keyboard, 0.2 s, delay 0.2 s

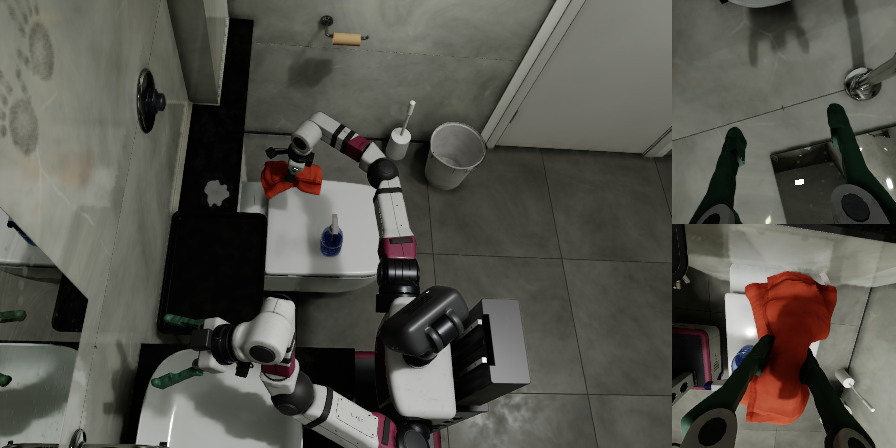R 5 1489 898, -17 98 3, 15 0 99, 25. L -205 1026 236, -87 50 1, -4 -4 -100, 100. Camera 1811, 9 89 44, 100 -10 0

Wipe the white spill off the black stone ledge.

R> a47 r9 s9 i2 e2 j5 x9
